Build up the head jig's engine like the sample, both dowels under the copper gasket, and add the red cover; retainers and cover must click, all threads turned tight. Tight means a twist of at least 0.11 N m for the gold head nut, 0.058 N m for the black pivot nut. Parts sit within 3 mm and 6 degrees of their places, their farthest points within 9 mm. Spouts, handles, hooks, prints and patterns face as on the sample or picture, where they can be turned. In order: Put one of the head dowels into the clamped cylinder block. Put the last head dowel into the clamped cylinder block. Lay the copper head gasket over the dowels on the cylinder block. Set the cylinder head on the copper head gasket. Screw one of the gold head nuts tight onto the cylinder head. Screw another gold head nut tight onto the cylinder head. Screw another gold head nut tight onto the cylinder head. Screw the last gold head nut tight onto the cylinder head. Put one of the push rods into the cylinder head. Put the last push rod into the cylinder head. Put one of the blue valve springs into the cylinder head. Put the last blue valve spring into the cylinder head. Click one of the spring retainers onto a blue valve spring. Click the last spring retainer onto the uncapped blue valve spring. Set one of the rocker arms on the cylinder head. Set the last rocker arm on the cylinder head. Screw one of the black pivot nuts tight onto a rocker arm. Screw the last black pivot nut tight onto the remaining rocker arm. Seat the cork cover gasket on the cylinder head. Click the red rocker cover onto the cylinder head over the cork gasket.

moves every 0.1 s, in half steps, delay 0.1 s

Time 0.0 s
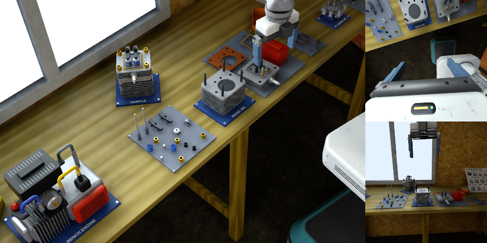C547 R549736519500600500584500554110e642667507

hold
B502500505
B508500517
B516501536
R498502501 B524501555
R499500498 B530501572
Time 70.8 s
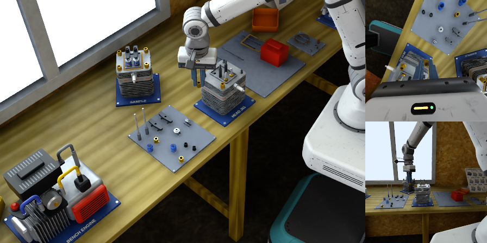C547 R499772539500600499400500504012e586675529

R550430565501432498500
R550434569502432499500
R553448574502432501500
R550492569500434500500
R543538561500436500500
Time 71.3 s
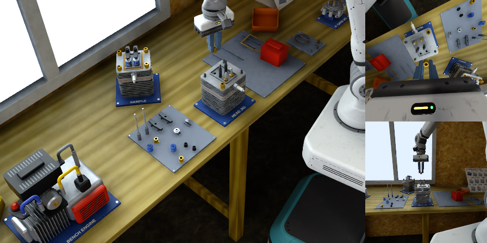C547 R513756558500600500417499445012e599671532

R526572539501442498500
R513580519502454499500
R505564506502474501500
R502540501500490500500
R500518500
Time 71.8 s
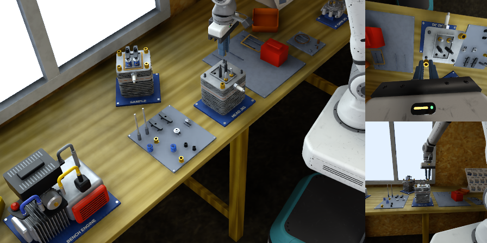C547 R518773565500600500445500417012e596672535

hold
hold
hold
hold
R500504500
R500510500
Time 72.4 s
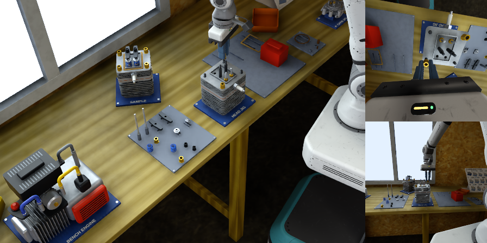C547 R518775565501600500445500417012e595672535

R500514500
R500514500
R500512500
R500510500499508502500
R500508500500548500500
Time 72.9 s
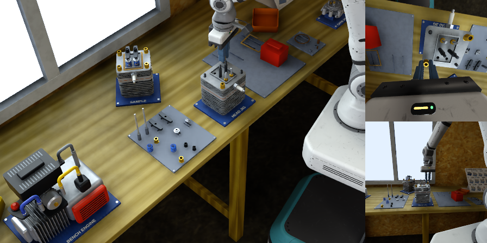C547 R518778565501600500444500417012e594673536

R500502500500594500500
R500502500500616500500
R500502500500620500500
R500502500500618500500
R500502500500620500500
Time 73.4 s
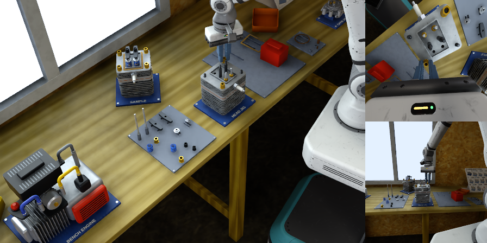C547 R518779565500600500400500492012e594673536

R500502500500620500500
R500502500500620500500
R500502500500620500500
R500502500500620500500
R500502500500618500500
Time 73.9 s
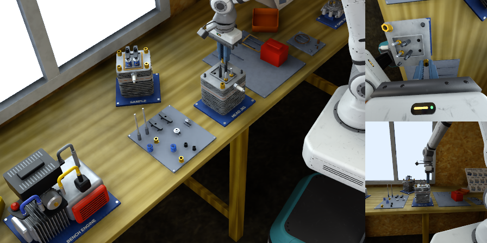C547 R518779565500600500448500586012e594673536

R500502500500618500500
R500502500500620500500
R500502500500620500500
R500502500500620500500
R500502500500620500500
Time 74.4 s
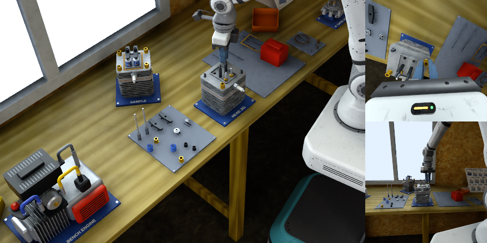C547 R518779565500600500553500585012e594673536

R500502500500620500500
R500502500500620500500
R500502500500620500500
R500502500500620500500
R500502500500618500500
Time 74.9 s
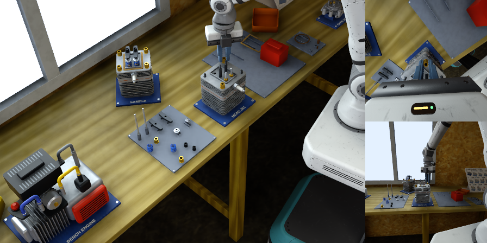C547 R518779565501600500599499490012e593673536

R500502500500618500500
R500502500500620500500
R500502500500620500500
R500502500500620500500
R500502500500612500500
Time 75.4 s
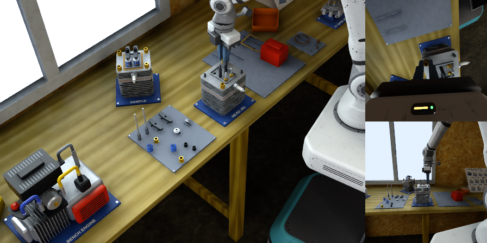C547 R518779565500600500536500407012e593673536

R500502500500570500500
R500502500500526500500
hold
hold
R500502500500500500510
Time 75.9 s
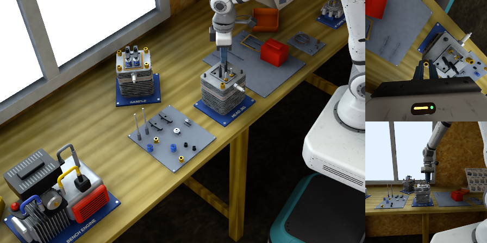C547 R518779565500600500494500400012e593673536

R500502500500500500506
hold
hold
R500498500500490500500
R500498500500450500500
